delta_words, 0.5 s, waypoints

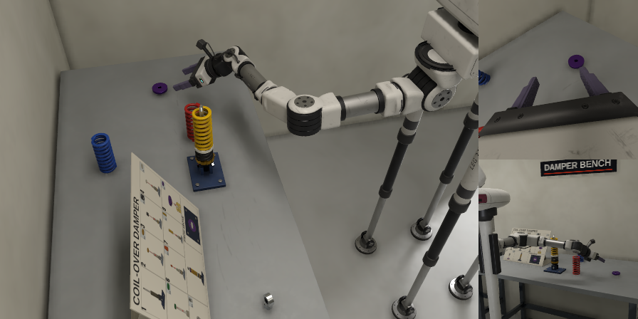R -194 1037 1335, -82 52 23, 27 0 96, 80. Base. Camera 1937, 0 73 68, 100 0 0

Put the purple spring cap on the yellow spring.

R left 71 down 64 away 74 cw 8 tipleft 1
